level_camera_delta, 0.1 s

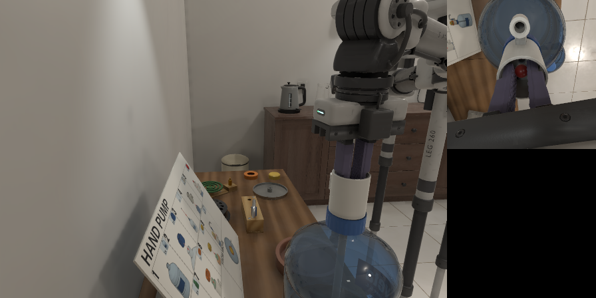R 181 181 390, 0 100 1, 98 0 21, 15. Base. Camera 504, -1 31 95, 100 2 0

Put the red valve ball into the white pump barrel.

R500500500500500500515 B500500500
